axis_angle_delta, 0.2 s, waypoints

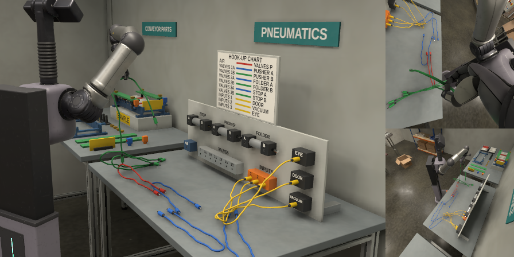R 384 -100 1260, 36 -8 -93, -88 -36 -31, 0, tips 14 31 91, 16 44 93, 5 38 53, -8 36 47. Base. Camera -1099 -1292 1488, 84 49 -23, 51 -86 1

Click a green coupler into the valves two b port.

position: 2.0 5.1 -0.4; rotation: -0.02 -0.01 1.00 8.6; thumb: 0.5 2.4 -1.8; index: 0.6 -2.3 -2.2; middle: 0.0 0.0 0.0; ring: 0.0 0.0 0.0
base: 0.0 0.0 0.0
